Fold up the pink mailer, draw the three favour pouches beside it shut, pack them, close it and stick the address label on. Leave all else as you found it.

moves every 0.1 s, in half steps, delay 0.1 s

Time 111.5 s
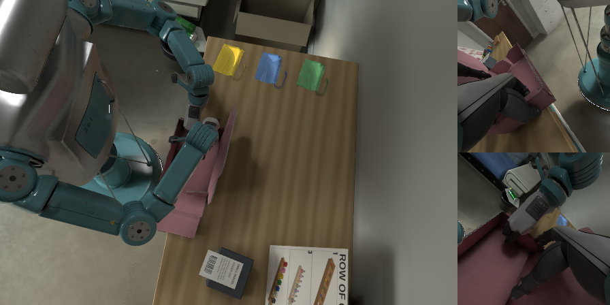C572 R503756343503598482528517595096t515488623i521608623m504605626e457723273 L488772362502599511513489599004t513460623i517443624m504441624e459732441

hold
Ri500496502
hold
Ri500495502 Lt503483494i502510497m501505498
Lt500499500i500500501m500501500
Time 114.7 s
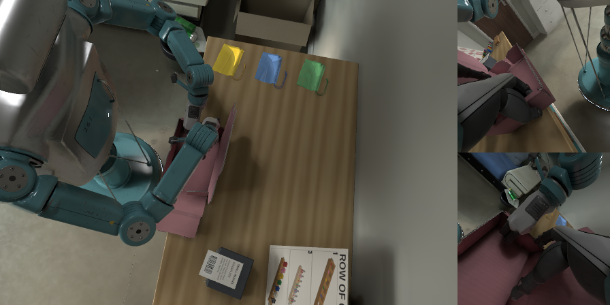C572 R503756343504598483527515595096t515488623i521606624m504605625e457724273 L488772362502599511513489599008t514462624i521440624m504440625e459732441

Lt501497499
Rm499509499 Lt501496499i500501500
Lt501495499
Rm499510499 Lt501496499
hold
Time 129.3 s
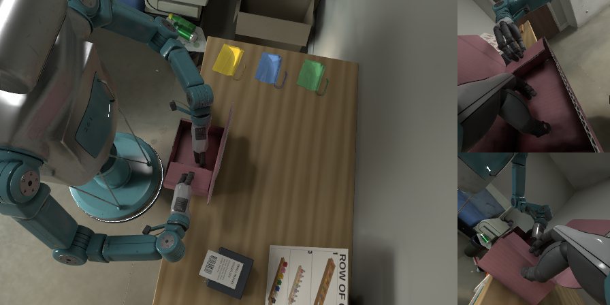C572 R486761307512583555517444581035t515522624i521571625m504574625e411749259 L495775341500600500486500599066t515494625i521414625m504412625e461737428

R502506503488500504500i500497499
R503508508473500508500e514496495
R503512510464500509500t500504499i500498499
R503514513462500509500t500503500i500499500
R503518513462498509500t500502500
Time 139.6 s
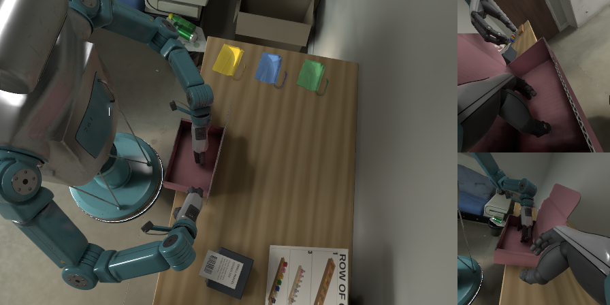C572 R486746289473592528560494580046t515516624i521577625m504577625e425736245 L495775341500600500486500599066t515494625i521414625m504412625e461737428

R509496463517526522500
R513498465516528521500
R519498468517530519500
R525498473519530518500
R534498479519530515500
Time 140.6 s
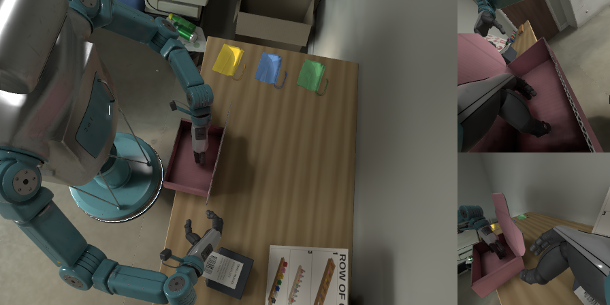C572 R499743278473564572593498536046t515516624i521577625m504577625e424737245 L495775341500600500486500599066t515494625i521414625m504412625e461737428

R562502498520534507500
R556502498519532508500
R536500498511520504500
R514502499504508502500
hold
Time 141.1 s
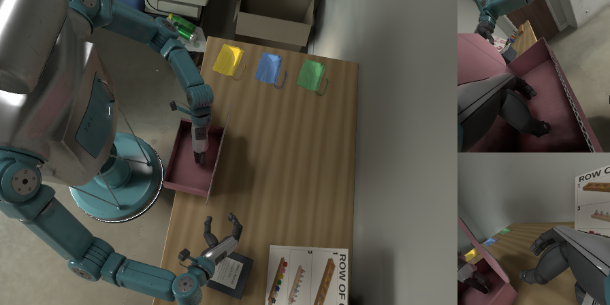C572 R513742278490550586599500511046t515516624i521577625m504577625e428738250 L495775341500600500486500599066t515494625i521414625m504412625e461737428

hold
hold
R505502536
R505502566
R488502567
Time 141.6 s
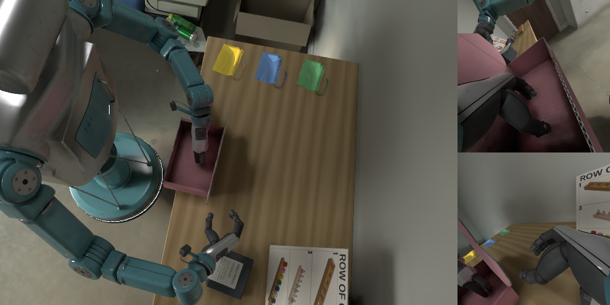C572 R514742283491550586599500511046t515516624i521577625m504577625e427739251 L495775341500600500486500599066t515494625i521414625m504412625e461737428

R466500544
R449502529
R447502526
R454502535502502499500e455524517
R464502545502504499500
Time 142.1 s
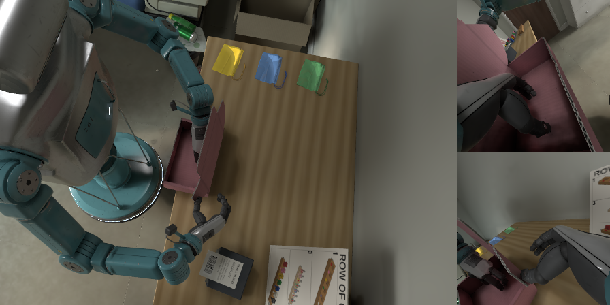C572 R504742293491551586600500510043t514519624i521577625m504577625e418745254 L495775341500600500486500599066t515494625i521414625m504412625e461737428

R486502554501514502500t502496501
R504502555501524502500t502501501i500498501m500497500
R510502543500524500500t502504500i500496500m500495500
R508502527500518500500i500496500
R508502517500514500500t501505500i500495500m500495500
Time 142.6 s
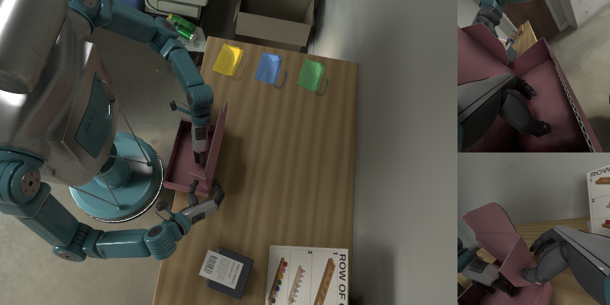C572 R502742304504550586600500495039t514520624i521575625m504573625e410751261 L495775341500600500486500599066t515494625i521414625m504412625e461737428

R507502515500514500500t501506500i500493500m500495500
R505502514500512500500t501498500i500496500m500495500
R505502514500508500500i500495500m500495500
R505502514501506502500i500496500m500496500
R504502512501508502500i500495500m500495500
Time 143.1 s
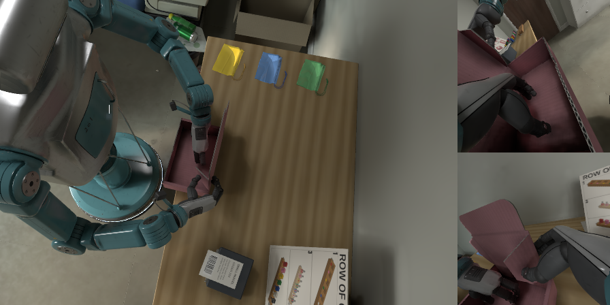C572 R502742307513550585599500485031t514521624i521567625m505566625e408753266 L495775341500600500486500599066t515494625i521414625m504412625e461737428

R506502511500508500500i500495500m500495500
R507502512500506500500i500495500m499500500
R508502511500504500500i500495500
R508504511500504500500t502504500i500499499m500498499
R510504510t502512499i500495498m500495499
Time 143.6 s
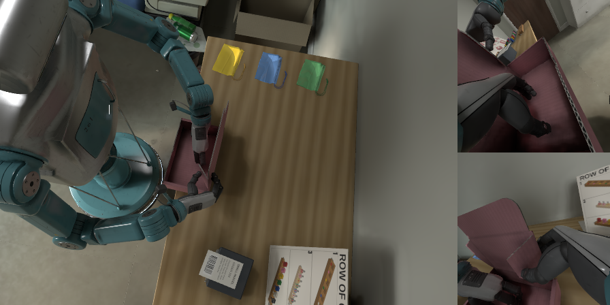C572 R503742310517550585598500480028t514520624i521561626m504564625e407754269 L495775341500600500486500599066t515494625i521414625m504412625e461737428

R509502508t503519497i500491497m501493498
R510502507t502518496i499490497m500494498
R510502507t501515496i499488497m500492498
R510502507t500505499i500493498
R509500506i500494498m500497500
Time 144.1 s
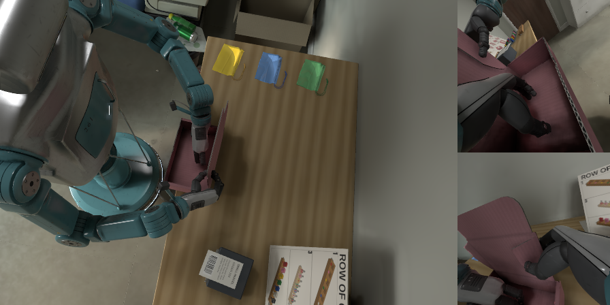C572 R505742311518550585598500479004t515534622i520553623m504555623e409754270 L495775341500600500486500599066t515494625i521414625m504412625e461737428

Rt500507498i500494498
Rt501510497i500494498m500498500
Rt501512496i500493497m500497499
Rt501508498i500494498m500498499
R500502503t500502499i499498499m500499499
R498502501t500499500i499501500m500501500
R497502500t500498500i500501500m500502500
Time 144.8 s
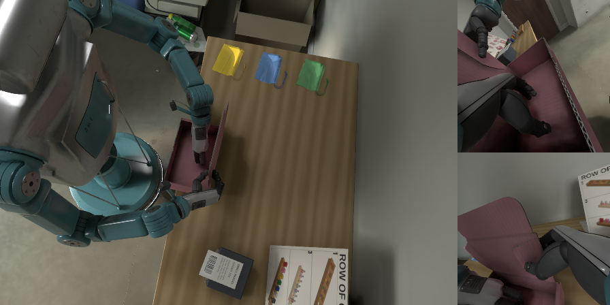C572 R506742312518550585598500479004t514533623i521552624m504554624e410754271 L495775341500600500486500599066t515495625i521414625m504413625e461737428

R495504496t500498500i500502500m500502500
R495504494t500498500i500502500m500503500
R494502489t500494500i500508500m500507500
R483496465t501491501i500514500m500513500
R470492437t501490501i500515500m501515500
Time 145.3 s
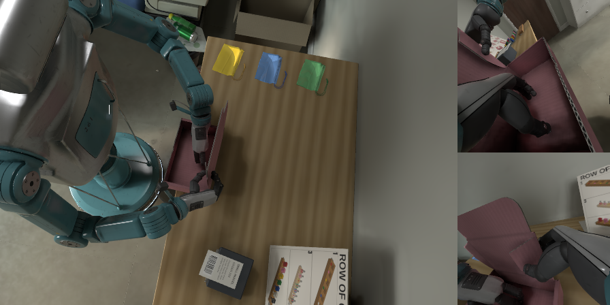C572 R504742311518550585598500479016t514528623i521558624m504559624e408754270 L495775341500600500486500599066t515494625i521414625m504412625e461737428

R463490422t502492501i500510501m501509501
R465488421t501499501i500502501m500502501e464486457
R467488420t500503501m500498501e465486461
R469490426t500506500
R482496453
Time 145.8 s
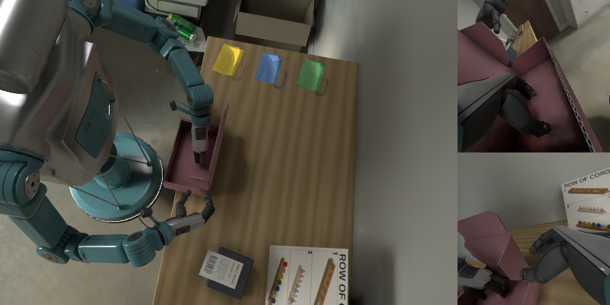C572 R495739292518550585598500479036t515520625i521571625m504571625e399751259 L495775341500600500486500599066t515494625i521414625m504412625e461737428

R495500484t500502500
hold
hold
R481506512490490500500t500494500i500506500m500506500 L498502507
R461512525480478500500t500488500i500512500m500512500 L496474508t500496500i500502500m500506500
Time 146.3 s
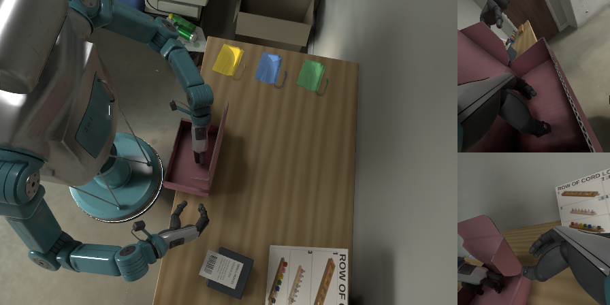C572 R493739286518550585598500479032t516523625i521570625m504570625e396750256 L495775341500600500486500599066t515494625i521414625m504412625e461737428

R450512530476472501500t500487500i500512500m500512500 L491436512t501484499i500511500m500511500
R449510532474470499500m500508500 L486406518500498500500t502471496i500519498m500513498
R450512530474472499500 L486404528498496504500t500501500i501500500m500500501
R469510521484482502500 L493442523499498506500t499505501i501499500m500501501
L498480511t499509501
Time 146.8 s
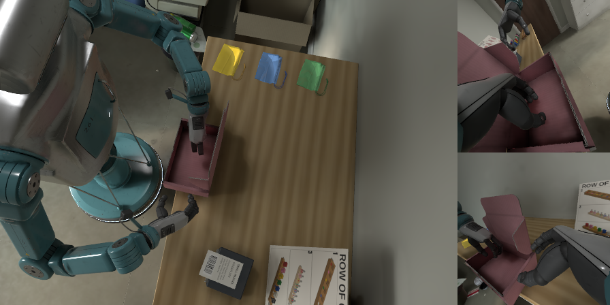C572 R480742293500567574600497502058t515510625i521583625m504583625e392746250 L492759345499600500485500599036t516475623i521426625m504423624e464733432

R500500500500498500500 L501498502
hold
hold
R489502506496494501500 L498482507498498501500
R478504514490490500500 L498466517496496505500
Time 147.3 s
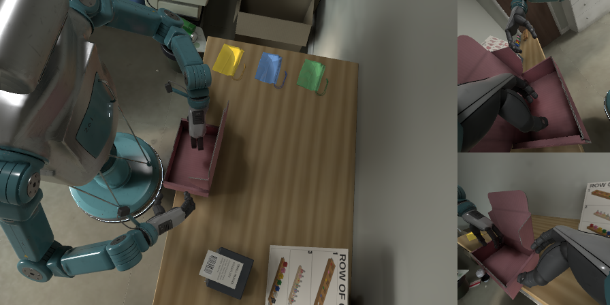C572 R478742293497569573600498505059t515510625i521583625m504584625e392746249 L492756347497600500485500599046t515484624i521422625m504422625e465731432

R469506526483482498500 L506464541495492516500
R469510539478476497500 L514472562493488528500
R480510546472476496500 L521480574493484533500
R492510552471476495500 L523484576493484533500
R506508558471478492500 L523486573493484533500
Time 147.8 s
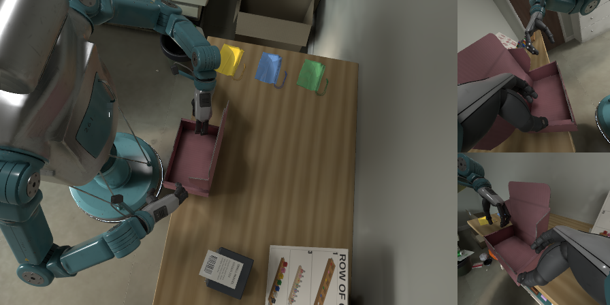C572 R472745301488580559598498522059t515510625i521583625m504584625e394744246 L493748358481598494476501597046t515484624i522422625m504422625e464728441

R517508562472480489500 L526488571493484533500
R525508566470480487500 L533492566490482533500
R527508568470480487500e586508543 L540494562489482531500
R528508567470482487500 L546496553488480527500
R528510567470482487500 L550498545488478527500
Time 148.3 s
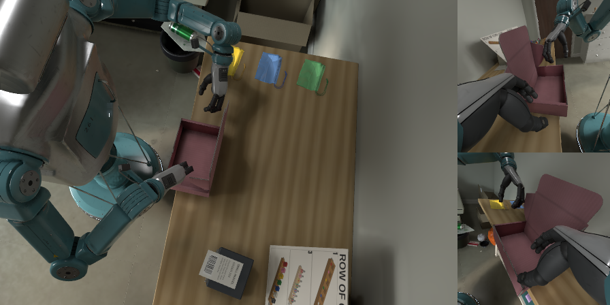C572 R476748316487594533591498540059t515510625i521583625m504584625e414745251 L500745376455587480461501592046t515484624i522422625m504423625e460725449

R533522566470482487500 L550498530487476525500
R536538561472482486500 L551498517486474521500
R537564545477488487500 L551500504486472518500
R539584528483494491500 L551500494486470518500
R538598514490498493500 L549500485485470517500
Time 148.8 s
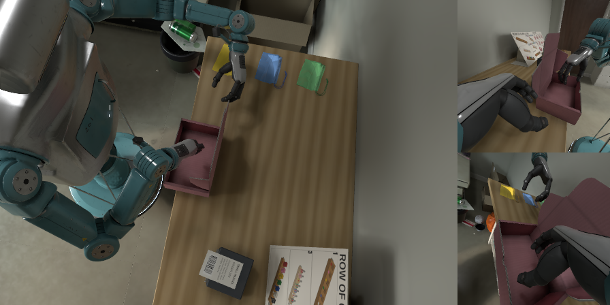C572 R485756331496600507584500554059t515510625i521583625m504584625e429745263 L513743382445572458441502581046t515484624i522422625m504423625e462724448

R535596506492500493500 L549500482485468514500
R521570501 L548500481485468514500
R507538500 L547500479487468515500
R502522499 L549500478487470515500
R498522497500500500500 L545500480487472513500
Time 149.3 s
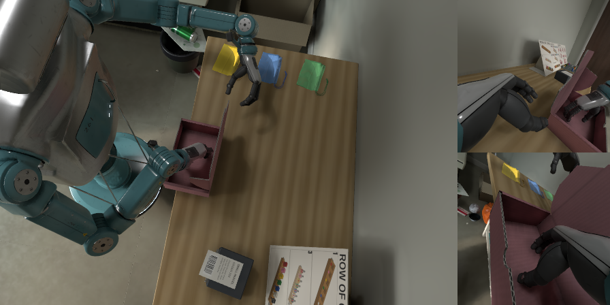C572 R492775333500600500584500555059t515509625i521583625m504583625e427747266 L526743377450557435421501561046t515484624i522422625m504423625e463727443

R498524497t500501500 L530502487490480507500
hold
Rt499502500m500503500
Rt499503500m500503501
hold
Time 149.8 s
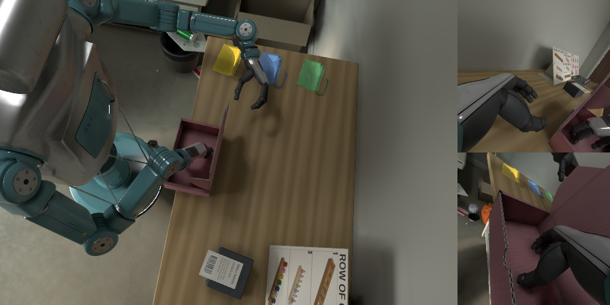C572 R492775333501600500584499555060t515508624i521583625m504583625e427747267 L532742374457550425413500550046t515484624i522422625m504423625e464728440

Ri501501501m500503501
Rt499504501
hold
Rm500503501 L504500499
Rt499504500
Rt499505500i501502500
Rt500504500i500499500m500499500 L502502499
Rt500508500i500496500m500498500
Rt500510499i500494499m500496499 L495502481
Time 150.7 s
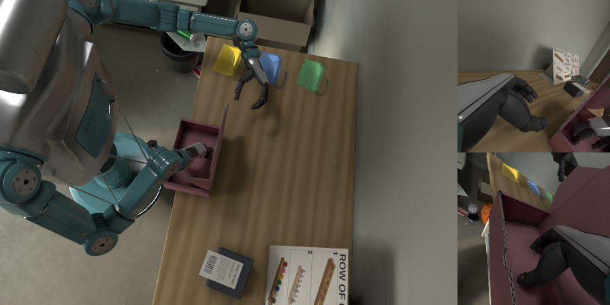C572 R492775333501600500584499555060t515508625i521583626m504584625e427747266 L532742374457550425413500550046t515484624i522422625m504423625e464728440

L485500451
Rt500510500i500495500m500498500 L469500443500498500500
Rt500508500i500497500m500501500 L455502464
Rt500507500i500498500 L446502488
Rt500505500i500499500m500502500 L442500499
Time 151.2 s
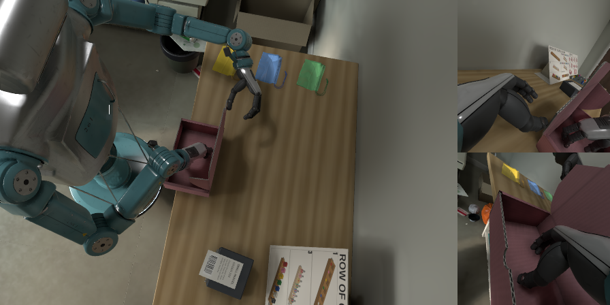C572 R492775333500600500584499555058t515508624i521582625m504581625e427747266 L525742364458550425413500549046t515483624i522422625m504423625e460732440

L441500495
Rt500504500 L444502482500500503500
Ri500501500 L456504466500490503500t502504501
L472502451501478502500t503505501
Rt500504501m500501501 L488500454500474500500t502496501i500504500m500505500
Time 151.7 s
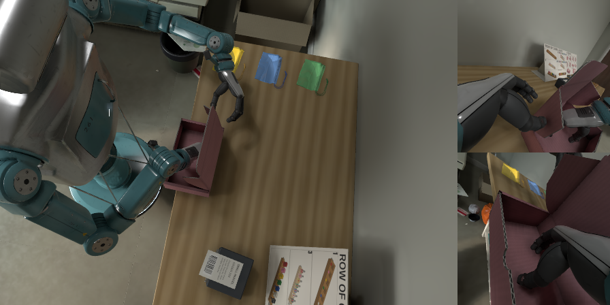C572 R492775333501600500584499555059t515508624i521582625m504582625e427747266 L512742360462550423410500544044t514482624i522422625m504423625e451736446

L497500467497480500500t501495500e489508498
L501502479498484501500i500505500m500505500
Rt500503500 L502502483500486500500t501495500i500504500m500505500
L501502484500488500500i500509500m500505500
L499502486500492500500t501501500i500504500m500505500
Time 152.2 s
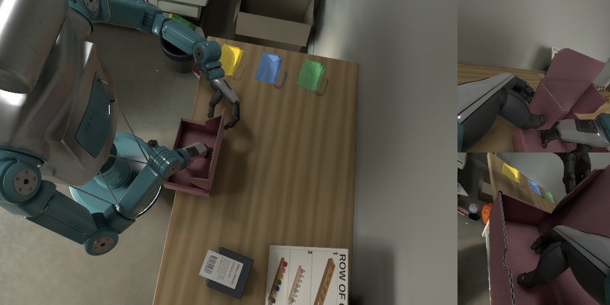C572 R492775333500600500584500555059t515508624i521582625m504582625e427747267 L511742353475550417404500529033t515477624i521429625m504430625e447738446

L500502487500492500500i500504500m500505500
L500502487500492500500t501496500m500501500
Rt500503500 L500502487500492500500t501491498i499504499m500500499
L500502487t501490498m500500499
L502502489500496500500t501494499i500504499m500502499
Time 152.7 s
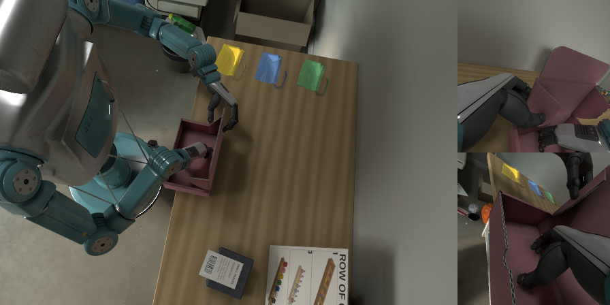C572 R492775333501600500584499555059t515508624i521582625m504582625e427747267 L511742350481550416403500523025t515474624i521434625m504433625e446740444

L502502489500494500500t501495500
L503502488i500505499
L504500489t501495499i500505499m500502500
L506500488t501494499i500506499m500503500
L506502488t501493499i500506499m500503500
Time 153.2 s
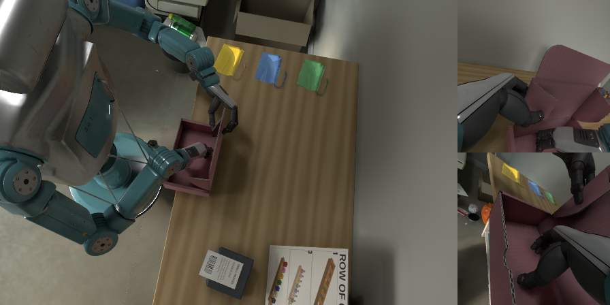C572 R492775333501600500584499555059t515508624i521582625m504582625e427747266 L511742348483550415402500520017t515469623i521438624m504436624e445742442

L507502490t502493498m500503499
L506502491t502492498i499506498m500504499
L504502492t501493498i499506498m500504499
Lt501493498i500506498
Lt501492498i500506499m500503500
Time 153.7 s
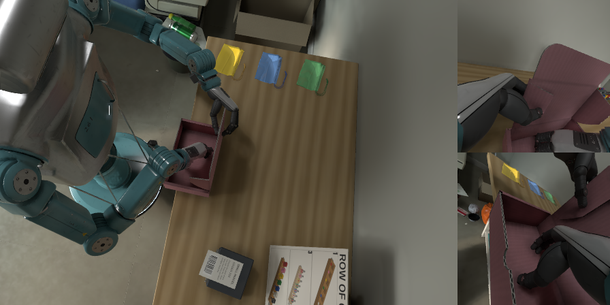C572 R492775333501600500584499555059t515508624i521582625m504582625e427747266 L512742346483550415402500520005t515462622i521443623m504441623e447742440

L502502496t502491497i500507498
L500502497t501496499i500504499m500501500
L500502500t500501500i500500499m500499500
L500502503i500499500m500498500
L498502504t500502500i500498500m500498500
L498502507t500502500i500498500m500497500
L499502508t500502500i500498500m500497500
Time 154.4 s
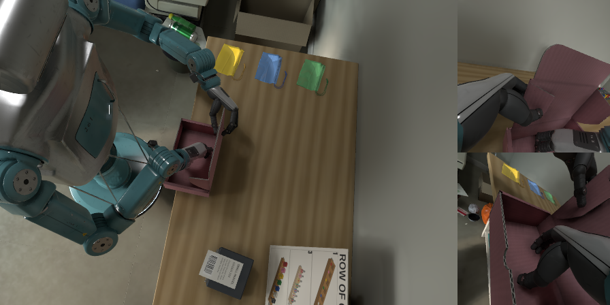C572 R492775333501600500584499555059t515508624i521583625m504582625e427747266 L512742347483550415402500520009t514465623i521441624m504440624e446742440

L499498526t500507500i500493500m500492500
L498494557t501509501i500491501m500491500
L498490580t501510501i500491501m500493501
L501490587t501506501i500493501m500498501
L503488586t500502500i500496500
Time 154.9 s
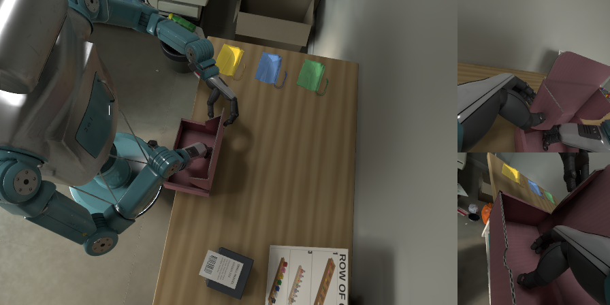C572 R492775333501600500584499555059t515508624i521583625m504582625e427747266 L511741357483550415402500520031t515475624i521430625m504429625e443738449

L503488586t500499500i500501500
L501492567i500503500
L504498535
L503500508i500502500
hold
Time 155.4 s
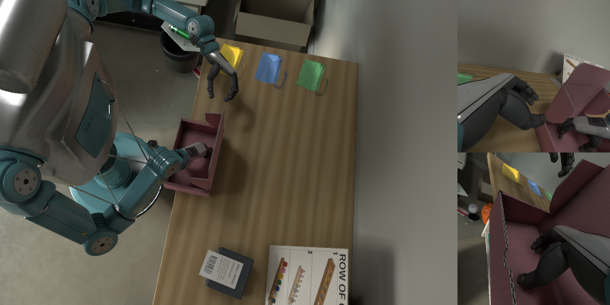C572 R492775333501600500584499555059t515508624i521583625m504582625e427747266 L510738375483550415402501520032t515477624i521429625m504430625e437730462

hold
R504522492 L479490531500510500500
R512520486 L453478564500520500500
R527518477 L441470578500524500500
R542518466 L440470576500524503500
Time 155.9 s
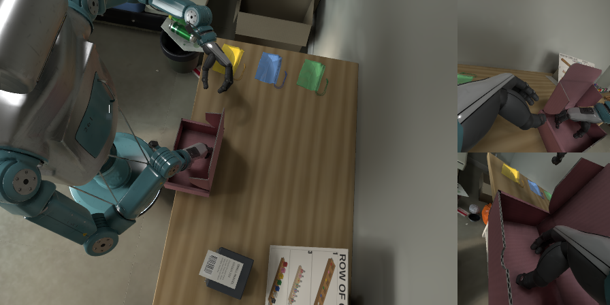C572 R493775332500600500583499555060t517507624i521582625m505581625e427747266 L504735384476550417404501528032t515476624i521430625m504430625e433726467

R551518458 L441472575500526503500
R554518456 L443472571500524500500
R554518459 L464482545500516500500
R548518461 L488494517
R539518468
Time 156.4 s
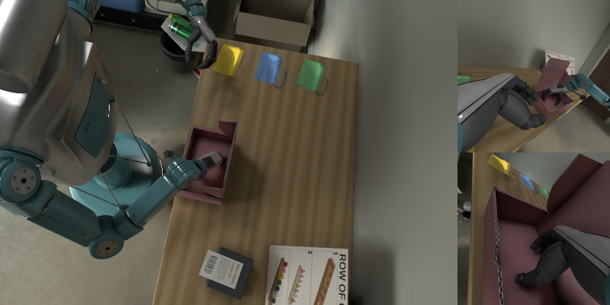C572 R506775325500600501583499555060t518507624i521582625m505581625e433743264 L490729399462550422410501544032t515476624i521430625m504430625e422717475

R526518475
hold
R504518489
hold
hold
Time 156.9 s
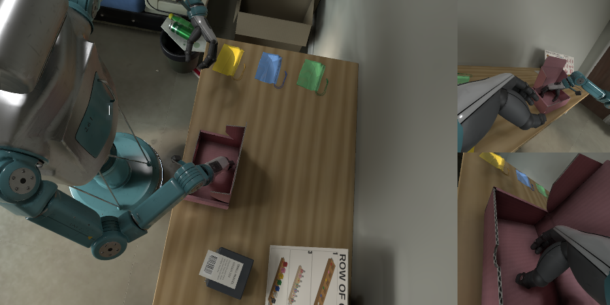C572 R510775322501600500583499555060t518507624i521583625m505581625e435741264 L490729400462550422410500544032t515476624i521430625m504430625e422717475

R500494493 L505486484503504488500
R498468494t497506500i500497500m499499500 L510472467507508472500
R488430501503498498500t500516499i500489499m500494499 L510464457509510466500
R475408507505496496500t502528496i500481498m500490498 L508464458509510466500
R475418507505496496500t500501500i500499500m500498500 L506472468507508472500
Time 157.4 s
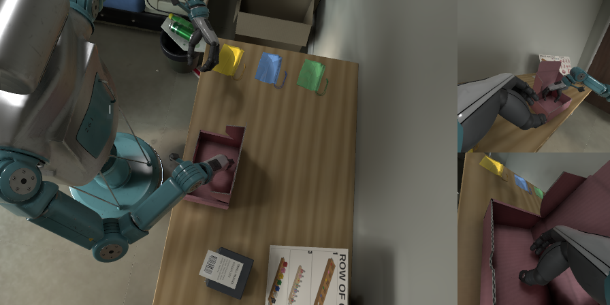C572 R509765322501600501583498556043t516519624i521576624m504578625e437740262 L492724393468560427414514550032t515476624i521430625m504430625e426717475

R487458503t499497501i500500501m500497501 L505486484503504485500
Rt499495502i500501501m500497501 L502498496
hold
R500500500t500501500i500499500m500498500 L500500500500500500500
Rt501514497i500492499m500495499
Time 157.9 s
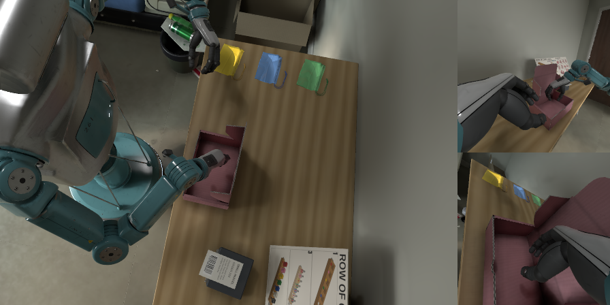C572 R506757322502600502582497557033t516523624i521571625m504572625e438738261 L493721390472565430417521552032t515476624i521430625m504430625e429716474

R494480502502498499500t500501500i500499500m500498500 L501494492502502493500
R485452504506498498500t500509498i500496499m500498499 L503484480503504485500
R481428502515498503500t499494501i500503501m500501501 L505474471506506475500
R480418497524500512500 L508468464507508470500
R485424494529504515500 L508466458507510467500
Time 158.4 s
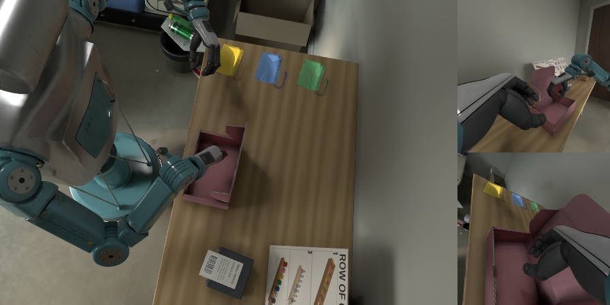C572 R503746323501599510582493557026t515528623i521568625m504570625e439737260 L494717386478571433423529556032t515476624i521430625m504430625e432716474

R491434492532506519500 L508466458508510464500
R493442490531504521500 L508466458508508464500
R493444490530504520500 L508466458509508466500
R493446490530506520500 L507466460507510467500
R493448490530506520500 L508468461507510467500
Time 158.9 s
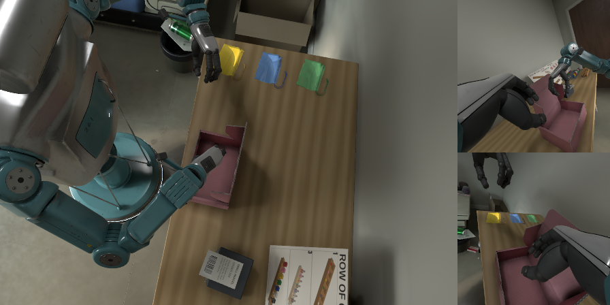C572 R500729322486592537585492552031t515524624i521570626m504571625e442734258 L497708375497580440440546565032t515476624i521430625m504430625e443716469

R493448490530506520500 L508468461509508466500
R494448492532506519500 L508466458509508466500
R493448490533506520500 L508466458507510467500
R493450490531506521500 L508468461507510467500
R491448492530506520500 L505478474506506475500
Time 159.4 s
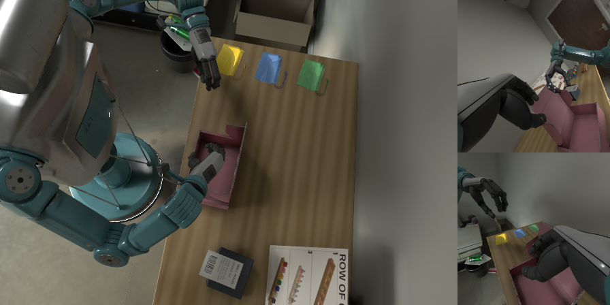C572 R498715320473574562589495545031t515524624i521570626m504571625e443733259 L501700365517583446462556574032t515476624i521430625m504430625e456716461

R492448493530506520500 L502490489
R492448493530504520500
R492450493530504520500 L500500500
R494464495523504513500
hold
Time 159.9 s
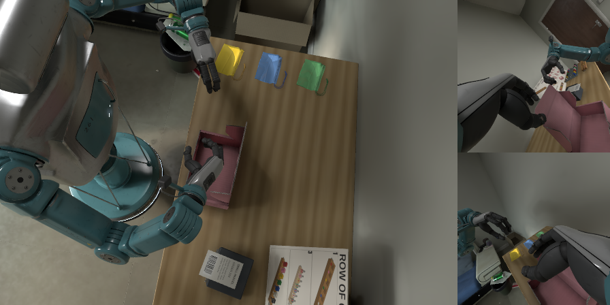C572 R495700319465549580592500540031t515524624i521570626m504571625e444733260 L501698362522582448468557576032t515476624i521430625m504430625e459715458

hold
R500500500501500502500
hold
hold
R500502500
hold
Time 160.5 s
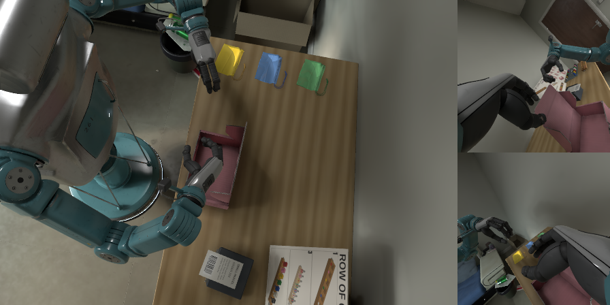C572 R495699319465547581592500539031t515524624i521570626m504571625e444733260 L501698362522582448467557575032t515476624i521430625m504430625e459715458

Re502502506
R498500501
hold
hold
hold
B499503497
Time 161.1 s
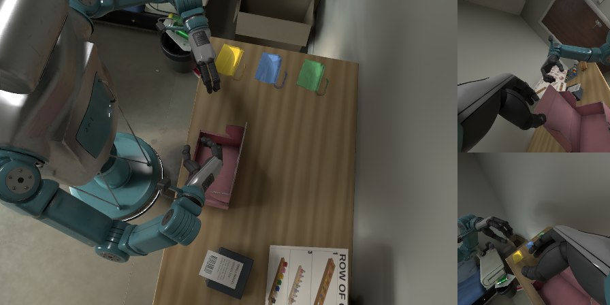C572 R495699319465547581592500539031t515524624i521570626m504571625e444734261 L501698362522582448467557575032t515476624i521430625m504430625e459715458

B498511490
B497522480
B496533471
B495543463
B494550456
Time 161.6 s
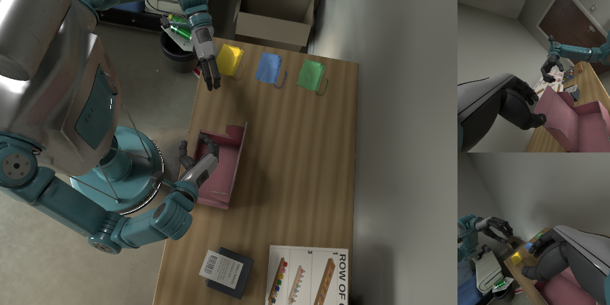C572 R492699322471546584594500533031t515524624i521570626m504571625e439734267 L502698365519582446473557578032t515476624i521430625m504430625e465715463

B494556450
B494561446
B493564443
B493566442
B493566442
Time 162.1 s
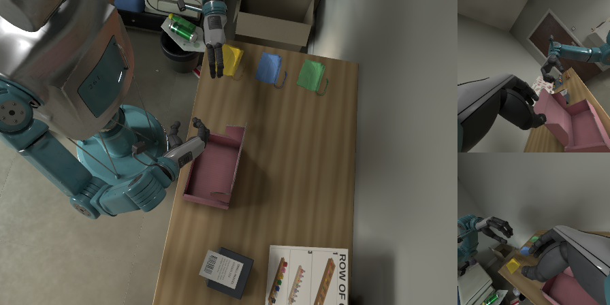C572 R487699335488547588599500513031t515524624i521570626m504571625e424734290 L505698375507582444489557581032t515476624i521430625m504430625e488715477

B494564443
B494560446
B494555451
B494548457
B495540464
